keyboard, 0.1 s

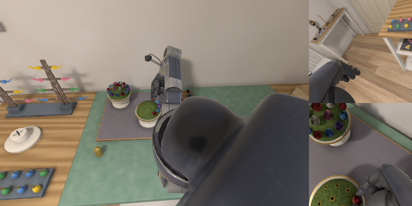R -5 518 587, -20 69 -70, -28 64 71, 7, tips 15 31 124, 16 61 125, 6 44 70, -10 41 63, -21 40 57. L -558 344 -273, 0 100 0, 87 0 -50, 96, tips 15 12 123, 21 -106 124, 4 -106 125, -13 -107 122, -28 -104 102. Base. Head -60 43. Camera 638, 0 68 73, 100 0 0

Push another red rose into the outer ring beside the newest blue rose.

R> x3
